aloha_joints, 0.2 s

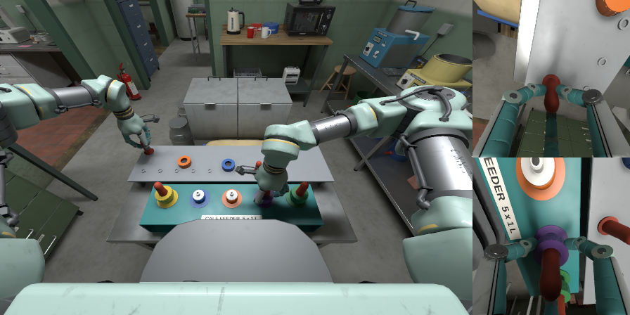R joints 94 30 -104 131 -124 94 -69, 352 -98 133, 0 0 -100, 79 -61 0, 48, tips 0 -32 146, 27 16 145, -28 16 146. L joints 102 46 -122 71 -98 84 -137, 576 394 135, 0 0 -100, -69 -73 0, 17, tips 0 17 146, 14 -9 146, -14 -8 146. Torso joints 370. Base. Head 0 50. Camera 104 1 619, 64 0 -77, 0 -100 0
[1.779, 0.795, -2.122, 1.239, -1.716, 1.474, -2.398, 0.12, 0.000, 0.017, 0.146, 0.014, -0.009, 0.146, -0.014, -0.008, 0.146, 1.644, 0.516, -1.822, 2.287, -2.159, 1.633, -1.203, 0.34, 0.000, -0.032, 0.146, 0.027, 0.016, 0.145, -0.028, 0.016, 0.146, 0.370, 0.000, 0.000, 0.000, 0.002, 0.873]

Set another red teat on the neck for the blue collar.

[1.882, 0.827, -2.131, 1.406, -1.748, 1.531, -2.315, 0.01, 0.000, 0.005, 0.141, -0.001, 0.001, 0.137, 0.000, 0.000, 0.138, 1.561, 0.526, -1.734, 2.288, -2.228, 1.744, -0.654, 0.24, 0.000, -0.017, 0.141, 0.009, 0.006, 0.138, -0.008, 0.005, 0.138, 0.370, 0.000, 0.000, 0.000, 0.002, 0.872]
